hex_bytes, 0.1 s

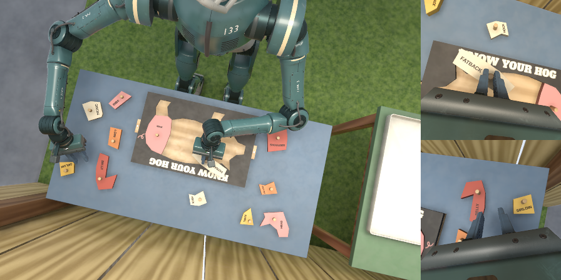R -494 1153 15, 11 84 -53, -98 0 -20, 32. L -9 1155 6, -11 86 -49, -98 0 22, 12. Base. Camera 1245, 1 100 8, 100 -1 0

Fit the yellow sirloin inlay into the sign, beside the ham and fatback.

8298CF8257AC80E898B637E69217F98847FF741F0F800800800
